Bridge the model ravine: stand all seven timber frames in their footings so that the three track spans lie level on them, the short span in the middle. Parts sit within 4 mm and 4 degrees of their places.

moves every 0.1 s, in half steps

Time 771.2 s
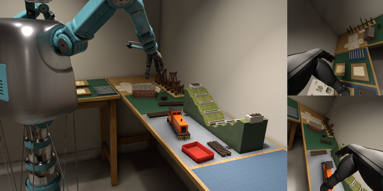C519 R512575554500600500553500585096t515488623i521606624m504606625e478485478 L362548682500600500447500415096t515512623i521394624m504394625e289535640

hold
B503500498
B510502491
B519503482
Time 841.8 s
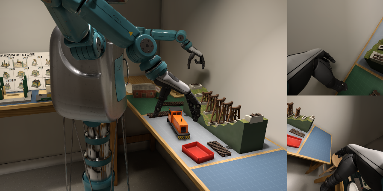C519 R528575434500600500600500493096t515488623i521606624m504606625e441485425 L582588668501600500400501493052t515500625i515408626m506457574e488537672

B503566569
B503562565
B502557560
B502552554
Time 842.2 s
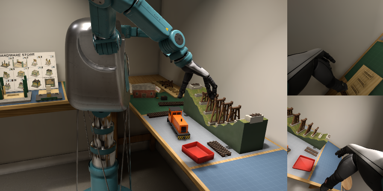C519 R550575480500600500599500512096t515488623i521606624m504606625e467485454 L558588720501600500403501474052t515500625i515408626m506457574e464537706

B502545547
B502536538
B502527529
B502518519
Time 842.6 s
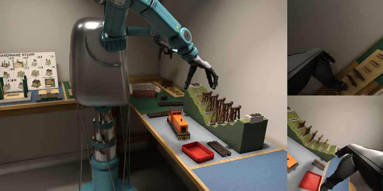C519 R558574507500600500597500523096t515488623i521606624m504606625e480484475 L540588747501600500407501464052t515500625i515408626m506457574e446537725

B501509509
hold
hold
hold
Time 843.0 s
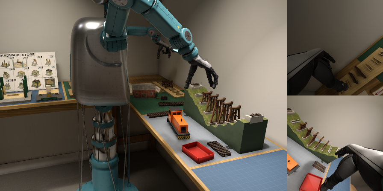C519 R559575509500600500597500524096t515488623i521606624m504606625e482485478 L539588748501600501407501463052t515500625i515408626m506457574e444537727

hold
hold
hold
hold
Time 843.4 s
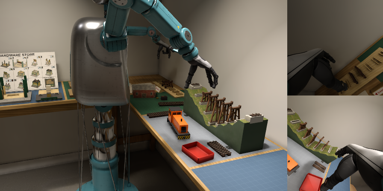C519 R559575509500600500597500524096t515488623i521606624m504606625e482485477 L539588748501600501407501463052t515500625i515408626m506457574e444537727

L511502509
L524510519502500498500
L533536526
L535568528
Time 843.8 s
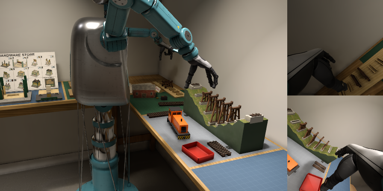C519 R559575509500600500597500524096t515488623i521606624m504606625e482485478 L544593752502600501407502463052t515500625i515408626m506457574e449539726

L523592525500500500500
L510602519
L500606514500500500500
L497606508
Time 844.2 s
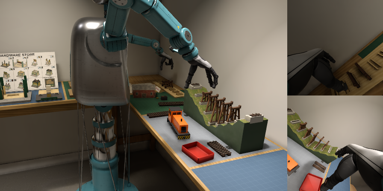C519 R559574509500600500597500524096t515488623i521606624m504606625e482485478 L546614756501600501407501463052t515500625i515408626m506457574e456547724

L496596503
L496582502500500500500
L498558502
L500536500
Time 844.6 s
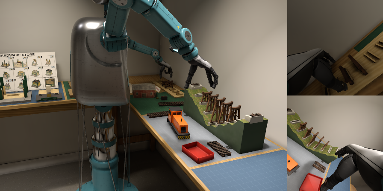C519 R559575509500600500597500524096t515488623i521606624m504606625e482485478 L545630756501600501407501463052t515500625i515408626m506457574e461555720

L500518500
hold
hold
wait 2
L500508498500502502500t500496500i500504500
